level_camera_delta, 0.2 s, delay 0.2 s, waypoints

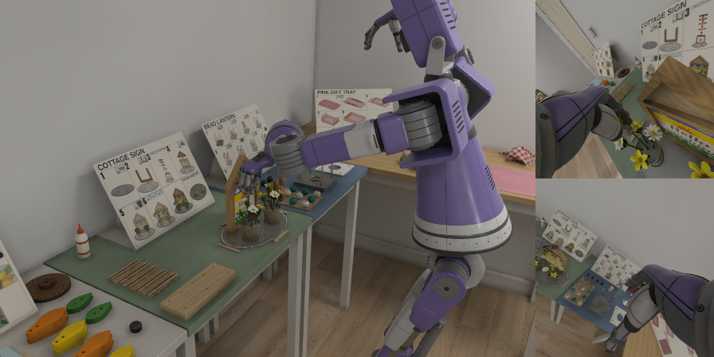R 401 211 1676, 0 100 0, -86 0 52, 96, tips 15 -12 123, 21 106 124, 4 106 125, -13 107 122. L -58 622 1375, -12 99 -2, 85 11 51, 2, tips 16 -42 124, 23 -59 127, 5 -59 128, -10 -40 66. Base. Camera 799, 0 39 92, 100 0 0

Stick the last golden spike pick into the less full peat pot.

R499500500 L500500500498500502498t502487495i498508498m500504498r500500500 B500500500
